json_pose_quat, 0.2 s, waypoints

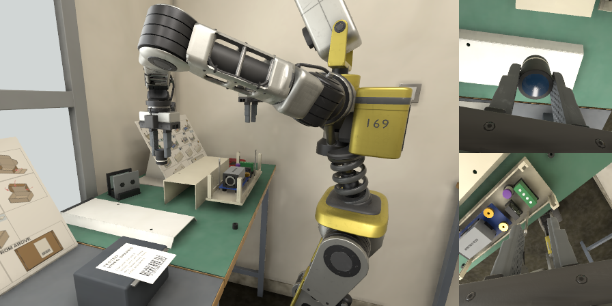R 401 -180 272, 0 0 -100, -21 -98 0, 28. L 468 259 201, 0 0 -100, -99 -14 0, 35. Base. Camera -75 742 368, 52 -82 -23, -84 -54 2
{"right": {"position": [0.401, -0.180, 0.272], "rotation": [0.001, -0.995, 0.104, 0.002], "gripper": 0.028}, "left": {"position": [0.468, 0.259, 0.201], "rotation": [0.001, 0.754, -0.657, 0.002], "gripper": 0.035}, "base": [0.000, 0.000, 0.000]}

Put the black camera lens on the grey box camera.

{"right": {"position": [0.399, -0.174, 0.269], "rotation": [0.003, -0.993, 0.122, 0.005]}, "left": {"position": [0.462, 0.256, 0.201], "rotation": [0.015, 0.765, -0.644, -0.005], "gripper": 0.030}}
